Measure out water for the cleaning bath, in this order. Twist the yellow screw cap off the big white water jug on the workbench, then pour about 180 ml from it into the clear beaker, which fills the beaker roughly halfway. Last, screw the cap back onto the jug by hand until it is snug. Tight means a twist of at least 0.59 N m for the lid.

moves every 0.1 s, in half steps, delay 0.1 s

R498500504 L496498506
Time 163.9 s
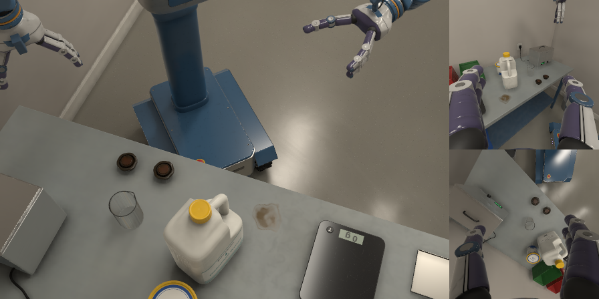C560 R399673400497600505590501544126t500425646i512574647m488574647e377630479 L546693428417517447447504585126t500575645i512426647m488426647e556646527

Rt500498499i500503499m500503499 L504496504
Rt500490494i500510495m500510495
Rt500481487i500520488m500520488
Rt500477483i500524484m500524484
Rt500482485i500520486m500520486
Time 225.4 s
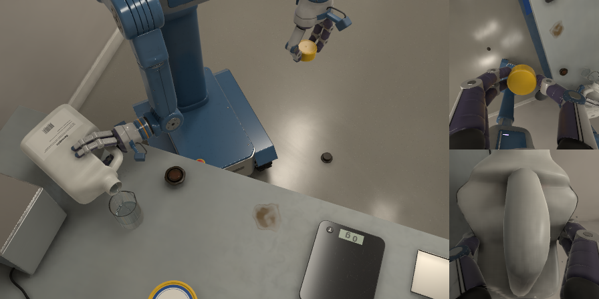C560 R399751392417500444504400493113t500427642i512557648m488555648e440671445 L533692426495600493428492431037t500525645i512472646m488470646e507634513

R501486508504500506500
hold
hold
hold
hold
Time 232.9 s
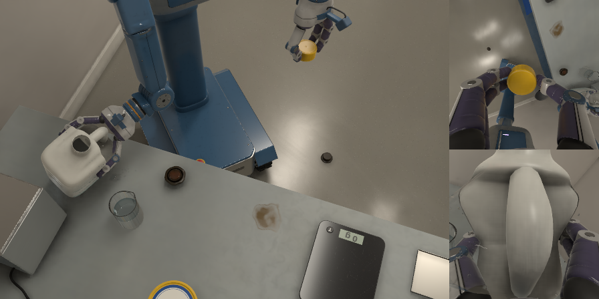C560 R399742393424516437438452562112t500429642i512559647m488557647e435653454 L533692426495600493428492431037t500525645i512472646m488470646e507634513

R499488512479500483500
R499488512479500483500
R499488510479500483500
R499488510479500483500
R499488510481500485500t500550501i500467500
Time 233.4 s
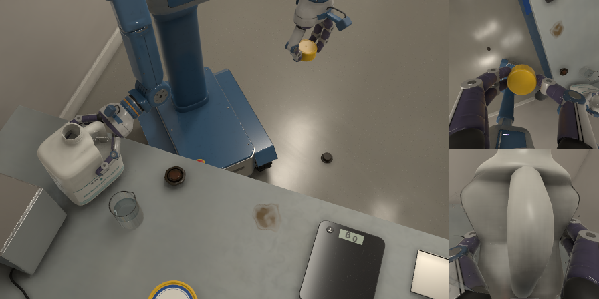C560 R398742393427517433431478569112t500430642i512560647m488558647e433651454 L533692426495600493428492431037t500525645i512472646m488470646e507634513

R499488510485500489500
R501488510489500493500
R501488510492500497500
hold
R501488508498500500500
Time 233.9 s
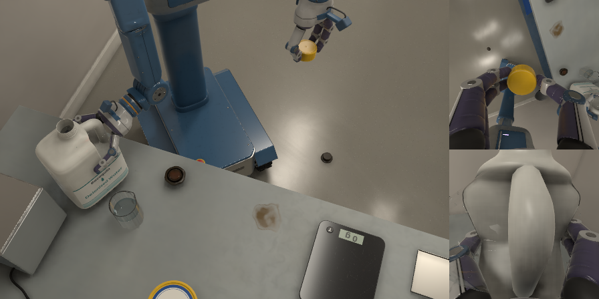C560 R398742394429517432430489570112t500431643i512561647m488559647e433651453 L533692426495600493428492431037t500525645i512472646m488470646e507634513

R501488508
hold
hold
R501484508
R500476506498498502500 L499496510500496498500
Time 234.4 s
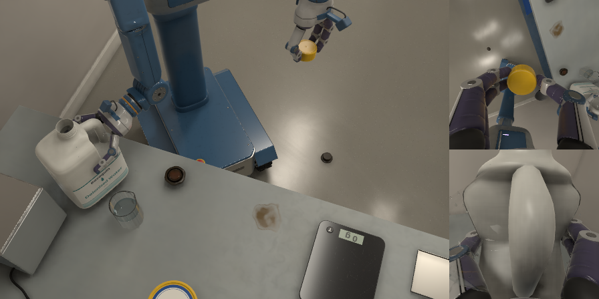C560 R398741393429517432430488570112t500432643i512562647m488559647e432651454 L533692426495600493428492431037t500525645i512472646m488470646e507634513

R502466504498494500500 L497496510500492498500
R502456504498492500500 L497496510502490500500
R504444502498490500500 L497496512502486500500
R504436500498488500500 L497498512502484500500
R508428499498486500500 L497496512502484498500
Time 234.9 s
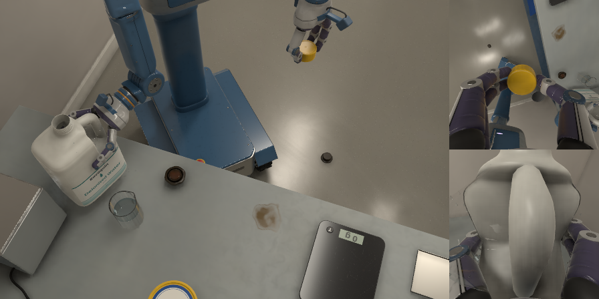C560 R399732392435518427424488564112t500432643i512562647m488560646e426642459 L533692426497600495436494423037t500525645i512472646m488470646e507634512

R512428499498484500500 L497496510502484498500
R520434499498480500500 L495496510500482500500
R530444498498478500500 L497496510500482500500
R544454499498474500500 L499496510502484498500
R554464500498472500500 L499496510502484498500
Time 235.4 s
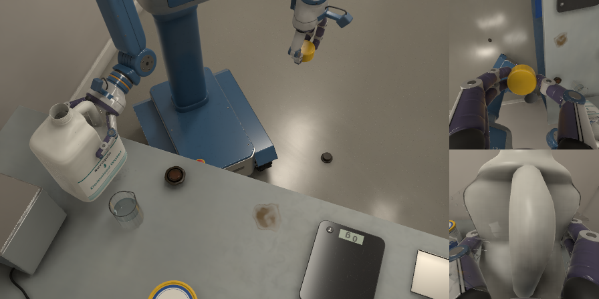C560 R406719389450519416413488549112t500432643i512562647m488560646e420632471 L532692425499600496449496414037t500525645i512472646m488470646e506635511

R562476500498470500500 L497498510502484500500
R568484501498468500500 L497498510502484500500
R572488503498466500500 L497496510502484500500
R576490501498466498500 L495496510502484500500
R574490503500466498500 L495496510502486500500
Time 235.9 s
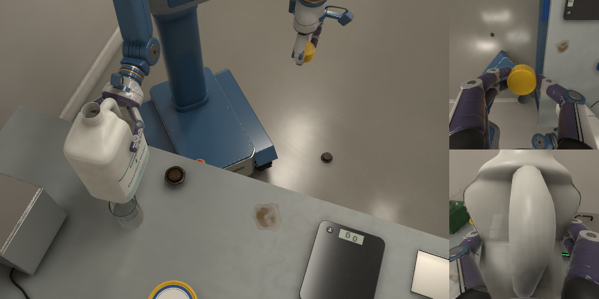C560 R425717386476518405403489522112t500432643i512562647m488560646e432631480 L532692425500600499463499407037t500525645i512472646m488470646e506636509

R574488503500464500500 L497496510500488498500
R572488503500466500500 L497498512500490498500
R572488501498466498500 L495498512500494500500
R574488501498464498500
R574488499500464498500
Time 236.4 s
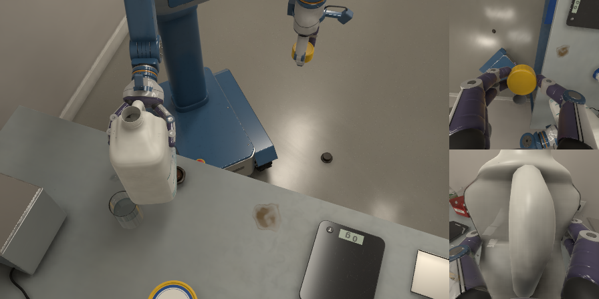C560 R446718384508519402401488490112t500432643i512562647m488560646e436632482 L532692425500600500471500404037t500525645i512472646m488470646e506637508

R574488499500466498500 L497496512
R574486499500466498500
R572486501500464498500
R570488503498464496500
R565490508498466496500
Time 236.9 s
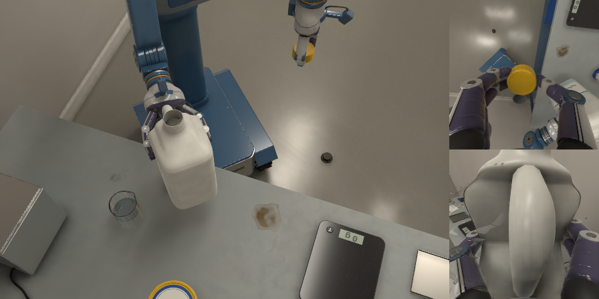C560 R466718382538520410409489460112t500432643i512562647m488560646e434634477 L532692425500600500471500404037t500525645i512472646m488470646e506637508

R561492512500466498500
R557494518500464498500
R552498527500464496500
R548500533500466496500
R544502535500466498500
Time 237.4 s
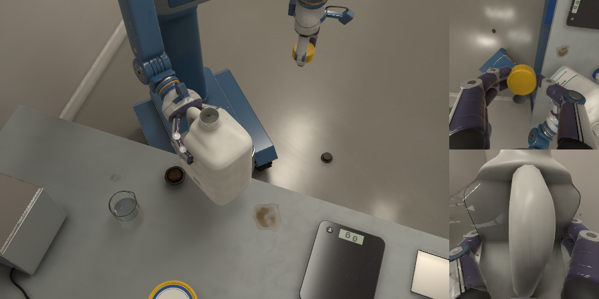C560 R483721386564521426426490433112t500432643i512562647m488560646e432636471 L532692425500600500470500404037t500525645i512472646m488470646e506637508

R545502537500466496500
R542502535500466496500
R543504537500466498500
R543504537500466496500
R543504537500466496500
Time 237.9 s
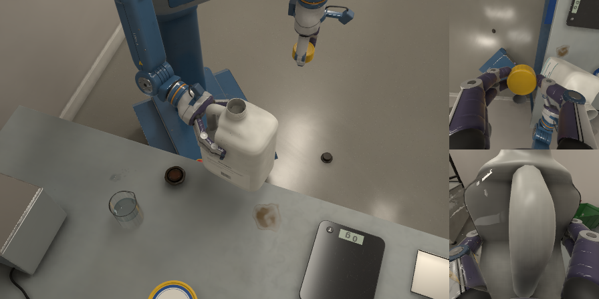C560 R496726395584521450450491414112t500432643i512562647m488560646e432640465 L532692425500600500471500404037t500525645i512472646m488470646e506637508

R543504537500466496500
R544502535500466496500
R544504535500466498500
R542504535500466498500
R545504537502466496500
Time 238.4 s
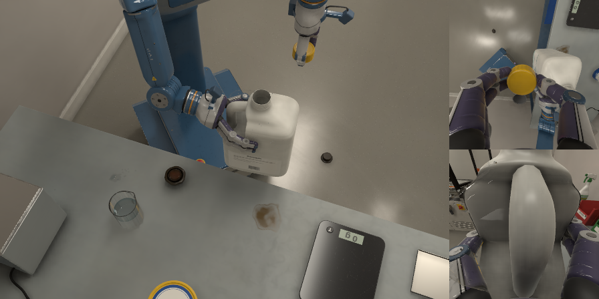C560 R510731404595521479480492402112t500432643i512562647m488560646e436647460 L532692425500600500471500404037t500525645i512472646m488470646e506637508

R544502535502466496500
R544502533500466498500
R544504533500466498500
R544504533502468496500
R544502535502468496500
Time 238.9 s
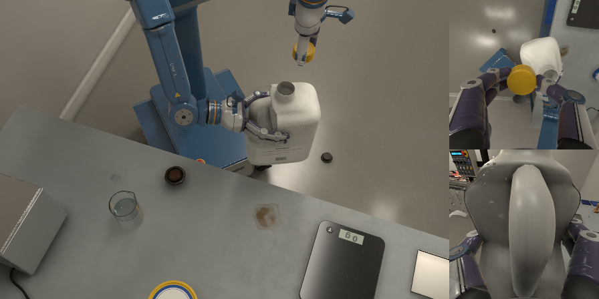C560 R523736413597521510512493401112t500432643i512562647m488560646e444657456 L532692425500600500470500404037t500525645i512472646m488470646e506637508

R544502535502468496500
R542502533502470496500
R536500530502474498500
R530496526500478498500
R522494525500482496500
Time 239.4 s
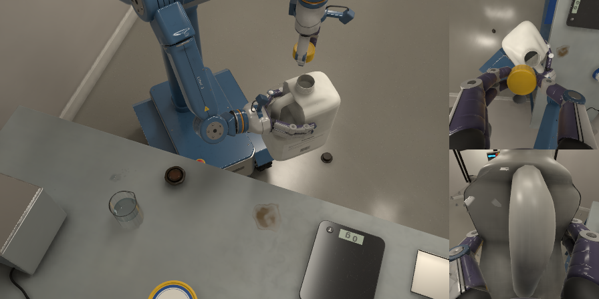C560 R535740420591520537539494408112t500432643i512562647m488560646e450669453 L532692425500600500470500404037t500525645i512472646m488470646e506637508

R511492519502488498500
R505490516502494498500
R501488510500498498500
R497488510
hold
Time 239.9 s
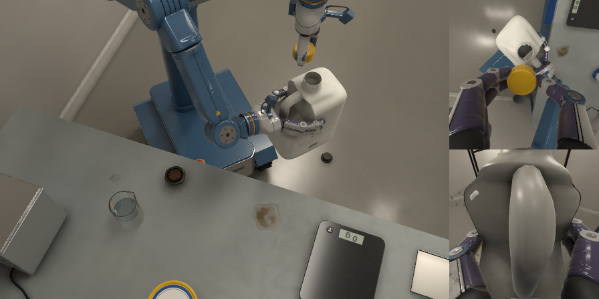C560 R538741422589519542544494411112t500432643i512562647m488560646e452672452 L532692425500600500470500404037t500525645i512472646m488470646e506637508

hold
hold
hold
L493496513
L491494515
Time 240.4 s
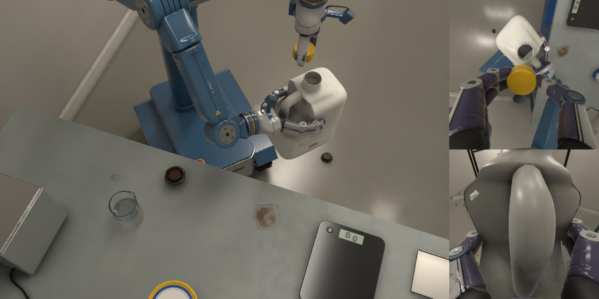C560 R538741422589519542544494410112t500432643i512562647m488560646e452672453 L532692425500600500471500404037t500525645i512472646m488470646e506637508

L489494515
hold
hold
hold
L501502508498500504500
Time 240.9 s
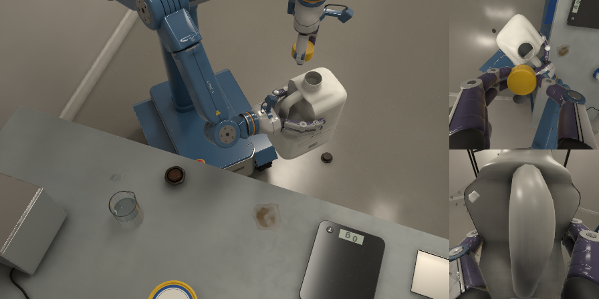C560 R538741422589519542544494410112t500432643i512562647m488560646e452672453 L532692425500600500470500404037t500525645i512472646m488470646e505636509

L508510505497500508500
L520520503495500516500
L530528500493500522500
L532530500491502523500
L528532500491504521500
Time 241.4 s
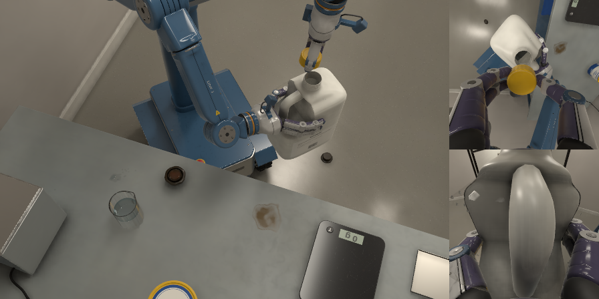C560 R538741422589519542544494410112t500432643i512562647m488560646e452672453 L539698423485599496471491405037t500525645i512472646m488470646e516638507

L514528505491508517500
L503522510491510511500
L497514512492510505500
L495508512496508502500
L495508510
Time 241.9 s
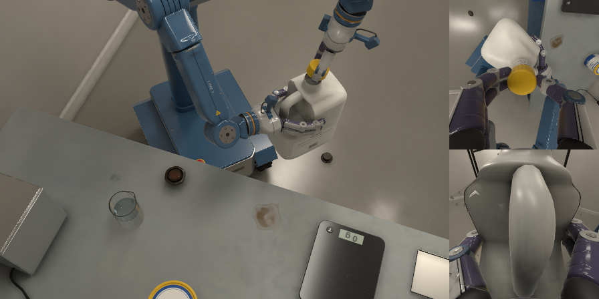C560 R538741422589519542544494410112t500432643i512562647m488560646e452672453 L542704422474596492465483408037t500525645i512472646m488470646e522640507

L493512511498500500500
L491510509498496500500
L488504507500492500500
L484500507504486500500
L484500507506478502500
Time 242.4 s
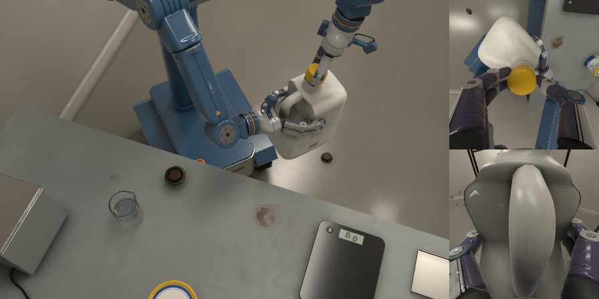C560 R538741422589519542544494410112t500432643i512562647m488560646e452672453 L541707422474596491471484406037t500525645i512472646m488470646e521640507

L486500507506472502500
L488500507508472499500
L491500509512472493500
L489500509513474485500
L489498509513478477500
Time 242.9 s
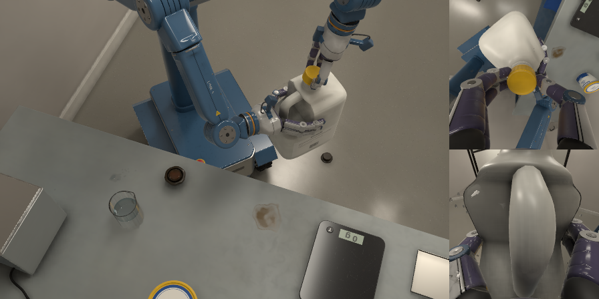C560 R538741422589519542544494410112t500432643i512562647m488560646e452672452 L540709421481598495495494400037t500526645i512472646m488470646e518641505

L487496509512482475500
L489496509511486477500
L491498511509492481500
L495498510505496490500
Lt500467485m500526492
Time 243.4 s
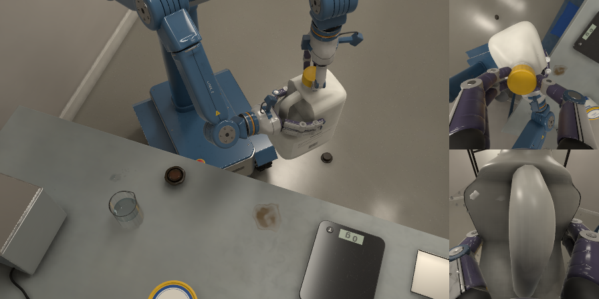C560 R537741422589519542544493410112t500432643i512562647m488560646e452672453 L539709421498600503506503400037t500526645i512472646m488470646e512642502

hold
hold
L491500511
L491506511
L493510511
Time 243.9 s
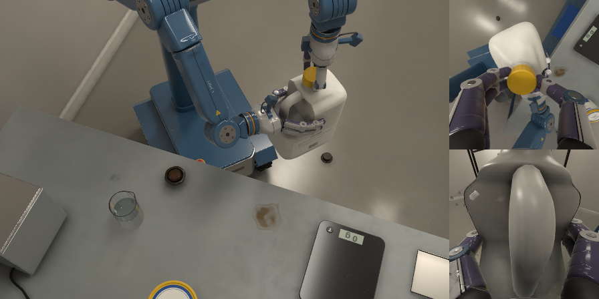C560 R538741422589519542544494410112t500432643i512562647m488560646e452672453 L539711421498600503506503400037t500526645i512472646m488470646e512643502

L495508510500502500500
L493504511498512500500
L493498511498524500500
L491498511498542500500
L491498511498556502500
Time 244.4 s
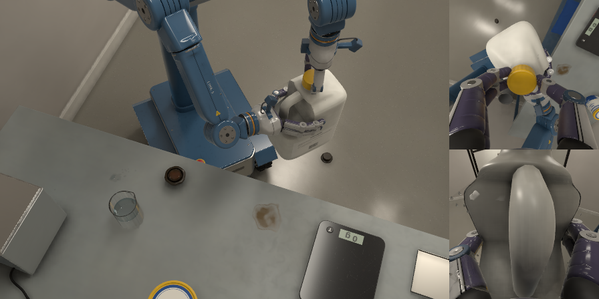C560 R538741422589519542544493410112t500432643i512562647m488560646e452672452 L539712421499600503489503401037t500526645i512472646m488470646e512643502

L491498511498570502500
L493498511496584502500
L491498511496596502500
L491496511496604502500
L491496511498604504500
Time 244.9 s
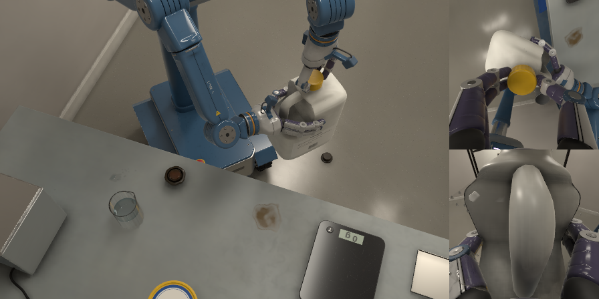C560 R538741422589519542544494410112t500432643i512562647m488560646e452672453 L539712421499600503422501438037t500526645i512472646m488470646e511643502

L491498511498604504500
L493498513496606504500
L493498513496604502500
L493498513498604502500
L491496513498604502500
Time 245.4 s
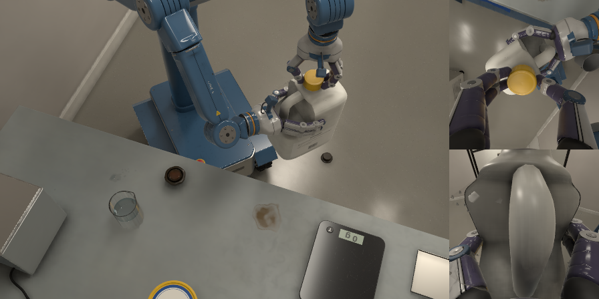C560 R538741422589520542544494410112t500433643i512562647m488560646e452672453 L539712422499600503404498528037t500526645i512472646m488470646e511642502

L493498511498606504500
L495498510498606504500
L495498510496608502500
L495498512496606502500
L495496510498606502500
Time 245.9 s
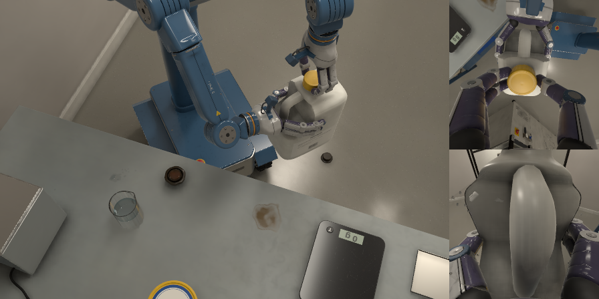C560 R538741422589519542544494410112t500433644i512563646m488560646e452672452 L539713422499600503469497595037t500526645i512472646m488470646e511642503

L495496510498606502500
L495498510498604502500
L497498508498606504500
L497498508498606504500
L497498508496606502500
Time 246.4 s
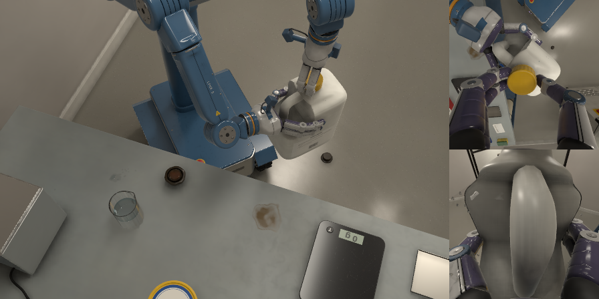C560 R538741422589519542544494410112t500433644i512563646m488561646e452672452 L539713422498600504562498579037t500526645i512472646m488470646e512642502

L495498508496604502500
L495496508496600502500
L495496508498588502500
L495498508498570500500
L493498509498554500500
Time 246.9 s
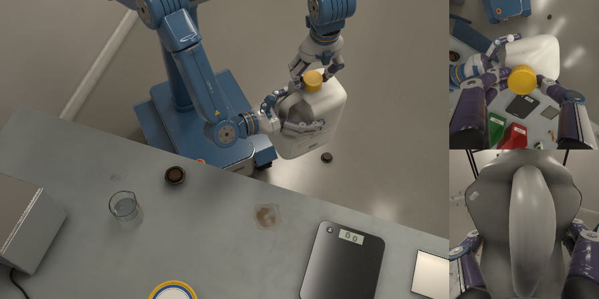C560 R538741422589519541542494410112t500433644i512563646m488561646e452672453 L540713422498600503600501509038t500526645i512472646m488470646e512642502

R495486510500496498500 L493498509498542500500
L493496511500534500500
L493498511500528500500
L493498511500520500500
hold
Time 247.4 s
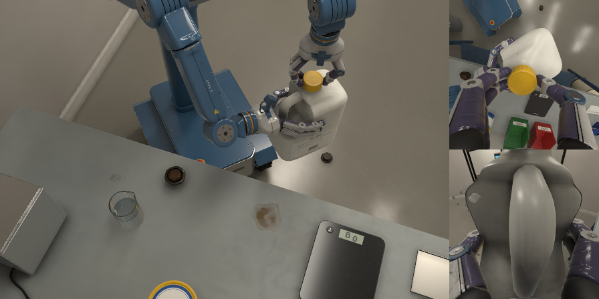C560 R538741421590519539541492409112t500434644i512564646m488561646e452671453 L540713422499600503599502486037t500526645i512472646m488470646e512642502

R495488516
hold
Lt500474490i500522493m500520495
L493498511498506500500t500491498i500508499m500507499
Lt500501500i500499500m500499500
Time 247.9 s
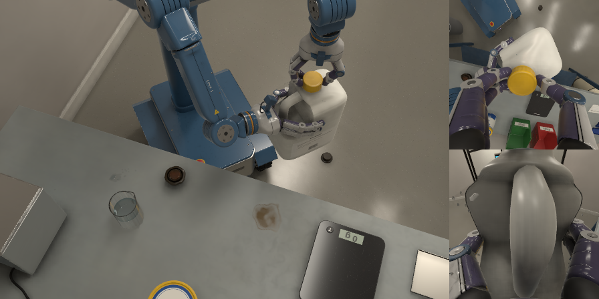C560 R538741422590519540541494409112t500434644i512564646m488561646e452671453 L540713422498600503599502485038t500526645i512472646m488470646e512642502

L493496509t500503500i500497500m500497500
Lt500505500i500495500m500496500
Lt500517500i500484500m500485500
Lt500519500i500483500m500488500
Lt500512500i500490500m500493500
